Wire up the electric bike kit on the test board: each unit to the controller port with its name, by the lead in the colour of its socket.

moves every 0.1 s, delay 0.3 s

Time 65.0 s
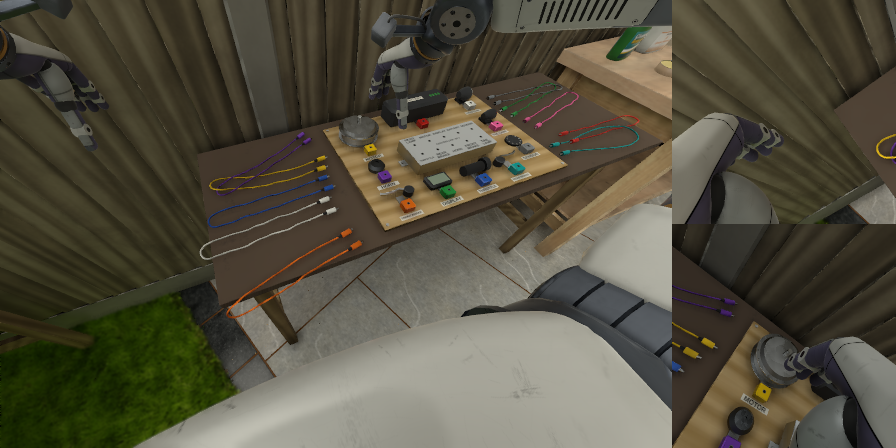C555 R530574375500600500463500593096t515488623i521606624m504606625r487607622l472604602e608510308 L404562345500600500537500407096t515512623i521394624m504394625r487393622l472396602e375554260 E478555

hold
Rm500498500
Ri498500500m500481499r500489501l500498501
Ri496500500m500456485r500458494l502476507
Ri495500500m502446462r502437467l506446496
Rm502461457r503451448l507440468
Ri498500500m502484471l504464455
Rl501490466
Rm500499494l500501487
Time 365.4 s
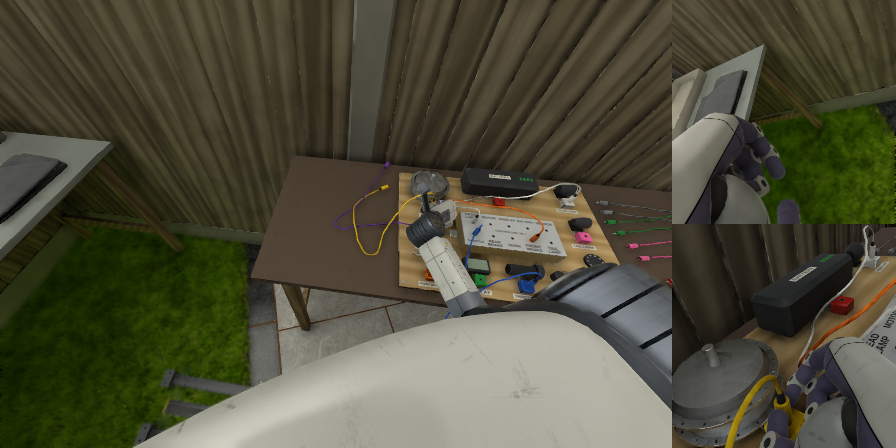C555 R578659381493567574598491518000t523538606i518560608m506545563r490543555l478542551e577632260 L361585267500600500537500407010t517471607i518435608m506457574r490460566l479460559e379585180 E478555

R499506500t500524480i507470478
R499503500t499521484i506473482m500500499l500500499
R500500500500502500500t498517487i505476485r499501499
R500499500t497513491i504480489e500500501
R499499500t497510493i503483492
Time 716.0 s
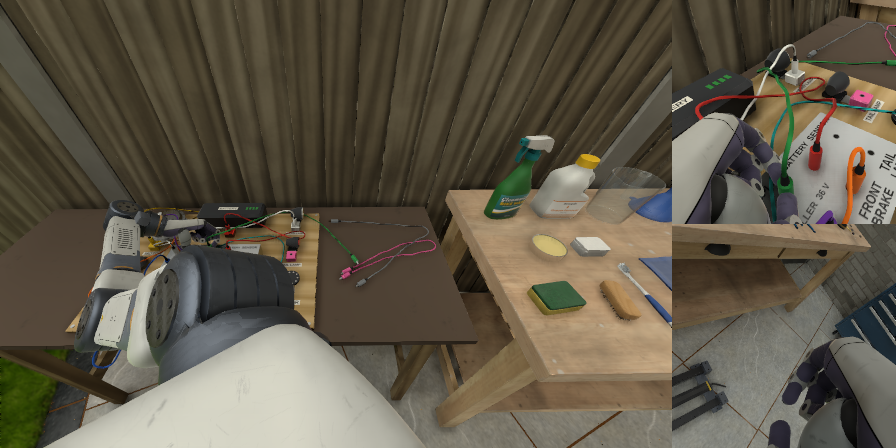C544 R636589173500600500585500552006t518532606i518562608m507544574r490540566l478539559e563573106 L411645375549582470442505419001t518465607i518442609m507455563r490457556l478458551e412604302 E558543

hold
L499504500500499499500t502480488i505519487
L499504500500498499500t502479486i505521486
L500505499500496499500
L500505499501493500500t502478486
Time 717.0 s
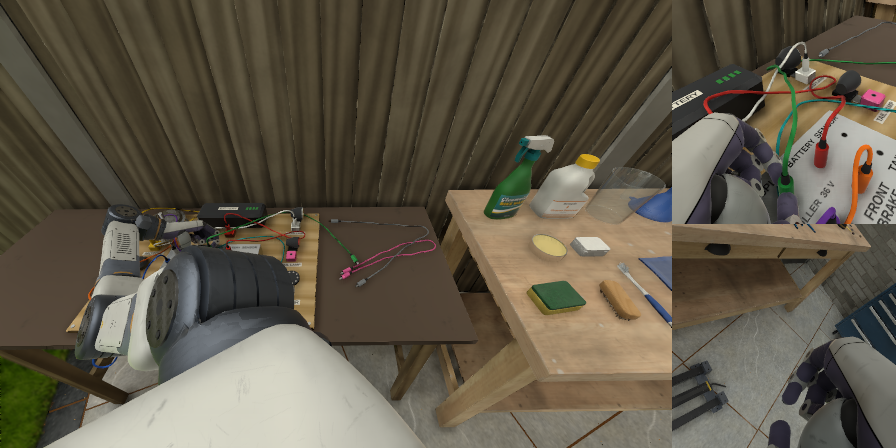C544 R636589173500600500585500552006t518532606i518562608m507544574r490540566l478539559e563573106 L411646376551582475449506414001t519465607i518442608m507455563r490457556l478458551e412606300 E558543

L500505499500499499500
hold
hold
L500506499501498499500t502477485i505522484
L500507498501496499500
L500507498501493499500
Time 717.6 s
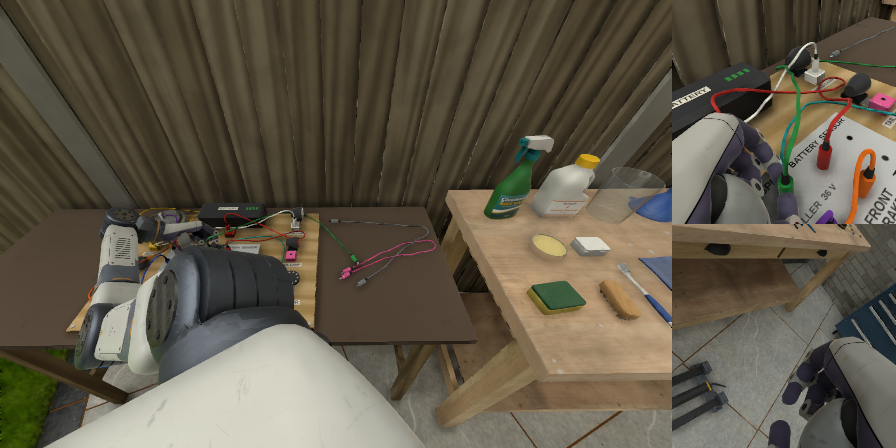C544 R636589173500600500585500552006t518532606i518562608m507544574r490540566l478539559e563573106 L411646376552582478453506412001t519465607i518442608m507455563r490457556l478458551e412607298 E558543

L500507498501493499500
hold
hold
L500507499500499499500
hold
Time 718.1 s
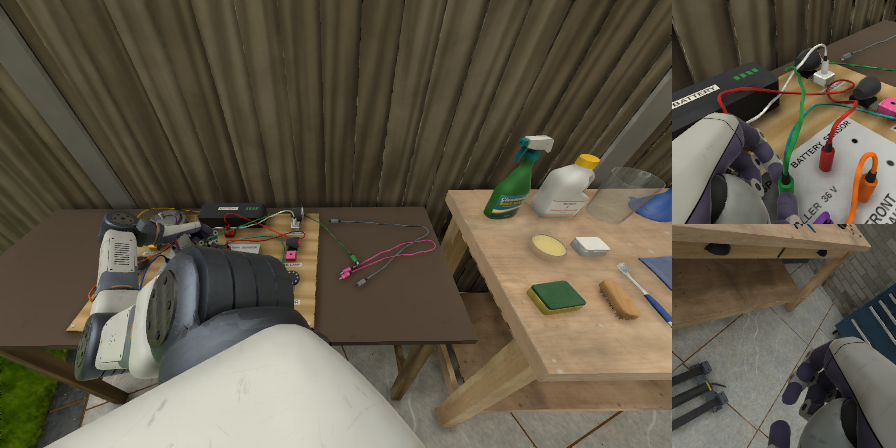C544 R636589173500600500585500552006t518532606i518562608m507544574r490540566l478539559e563573106 L410646376554582483460507409001t519465607i519442608m507455563r490457556l478458551e413609295 E558543

Lt502476484i505523483
L500505499500502499500
L501504499499505500500
L501503500499510500500
L501503500500515501500
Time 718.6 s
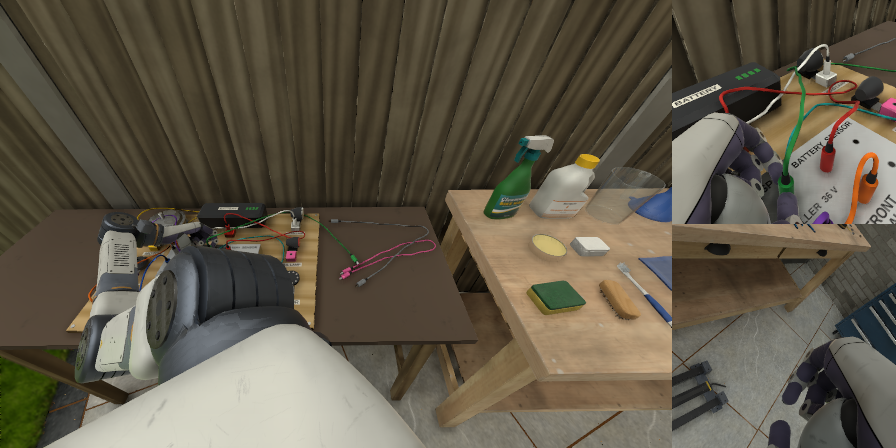C544 R636589173500600500585500552006t518532606i518562608m507544574r490540566l478539559e563573106 L410646376554582483460507409001t519465607i519442608m507455563r490457556l478458551e413609294 E558543

L501503501500517501500
L501503501501517501500
L500505500
L500506500501503499500
L500507499500496499500
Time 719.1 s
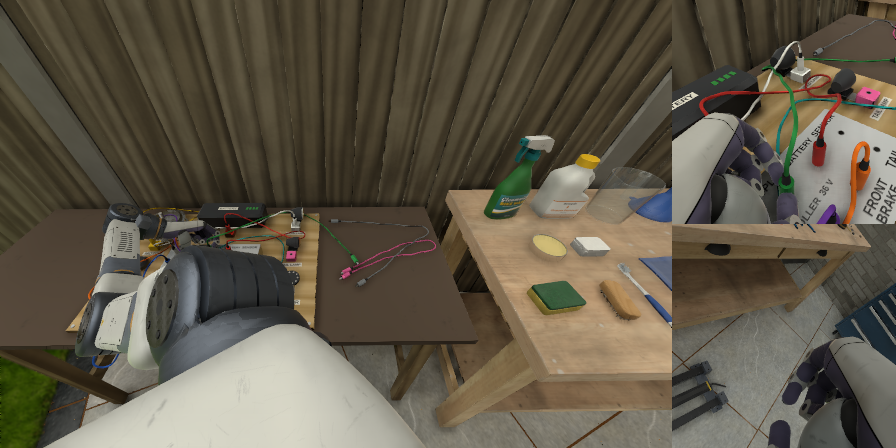C544 R636589173500600500585500552006t518532606i518562608m507544574r490540566l478539559e563573106 L411646375548583471442506419001t518465607i519442608m507455563r490457556l478458551e412605301 E558543

L500507499500492499500
L499507499500489499500
L500507499500488500500
hold
L501506499500496500500
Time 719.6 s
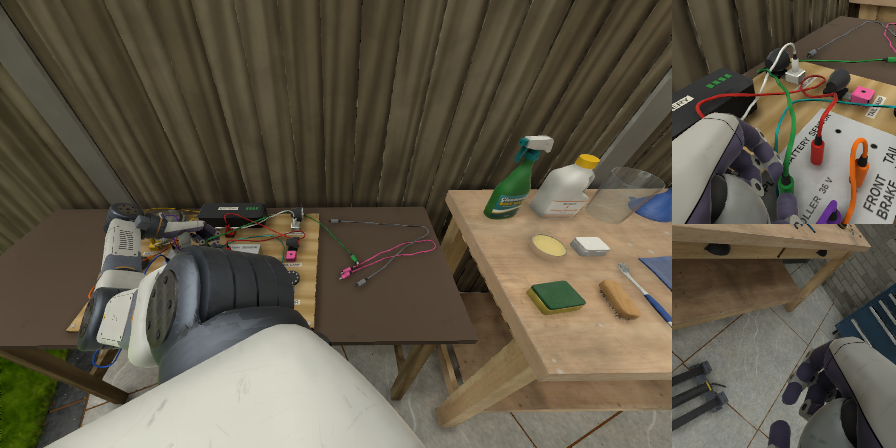C544 R636589173500600500585500552006t518532606i518562608m507544574r490540566l478539559e563573106 L411647376549583473443508418001t518465607i519442608m507455563r490457556l478458551e412604303 E558543

hold
hold
L500503499
L500501500499500500500t502482488i504517488m500500502r500501502l500501501
L501500500499503500500t500494496i501505495m500501507r500502506l501502505
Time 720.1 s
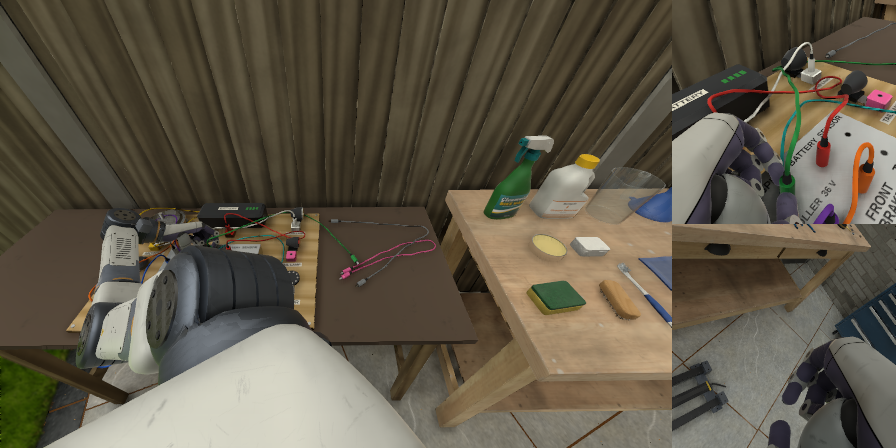C544 R636589173500600500585500552006t518532606i518562608m507544574r490540566l478539559e563573106 L410647376551583478451508413001t518465607i519443608m507455563r490457556l478458551e413607298 E558543

L502499499500506501500t500503499i500495499m499500508l500501505
L503498499501509501500t499504500i499494500m499500506l501501506
L503497499502510502500t499505501i499494501m500500502r500500502
L502498499502507502500t499504501i499497500m500500502r500500502l501501503
L501499500501503501500t500503500i500499500m500500502r500500502
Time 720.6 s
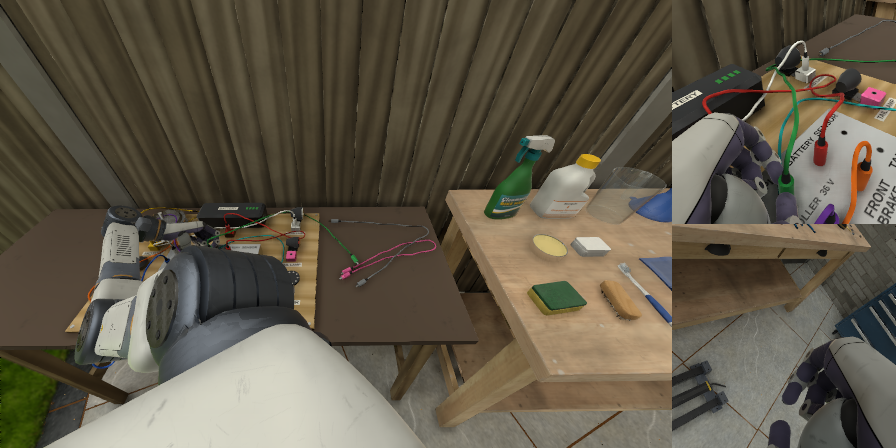C544 R636589173500600500585500552006t518532606i518562608m507544574r490540566l478539559e563573105 L411647375549583475446507416003t518466606i518440607m506456570r490459561l478460556e412606298 E558543

L500500500t500502500i500501500m500500502r500500502
Lm500500502r500500502
hold
L501500500500500503500t500500501m500500501
L502500500499500507500t500499500
L502500500499500508500
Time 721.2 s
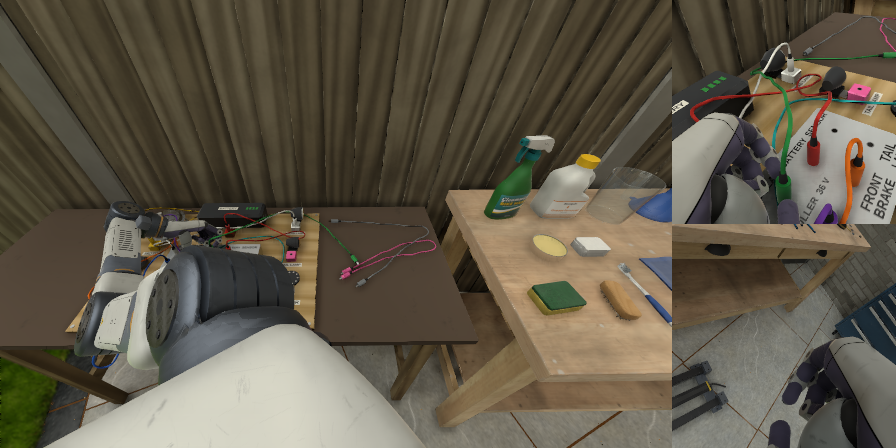C544 R636589173500600500585500552006t518532606i518562608m507544574r490540566l478539559e563573106 L411646375546585473439507421010t517471606i518436608m506456573r490460565l479461559e412605301 E558543

hold
Lt500499500
L500500500
hold
Lt500495500i501505500
